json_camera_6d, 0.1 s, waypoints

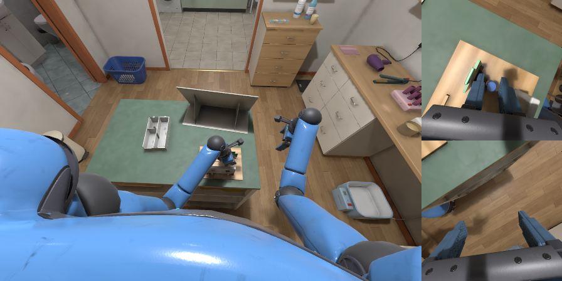R 366 -2 790, -6 39 92, 39 -84 38, 94. L 115 104 809, 41 39 82, 22 83 -51, 28. Base. Camera 790, 0 -52 -85
{"right": {"position": [0.366, -0.002, 0.790], "rotation": [-0.919, -0.382, 0.100, 0.390, -0.838, 0.381], "gripper": 0.094}, "left": {"position": [0.115, 0.104, 0.809], "rotation": [0.885, -0.386, -0.259, 0.215, 0.834, -0.508], "gripper": 0.028}, "base": [0.000, 0.000, 0.000]}

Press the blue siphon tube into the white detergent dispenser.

{"right": {"position": [0.366, -0.002, 0.790], "rotation": [-0.919, -0.382, 0.101, 0.390, -0.838, 0.381], "gripper": 0.094}, "left": {"position": [0.115, 0.103, 0.808], "rotation": [0.881, -0.400, -0.255, 0.230, 0.831, -0.507], "gripper": 0.000}, "base": [0.000, 0.000, 0.000]}
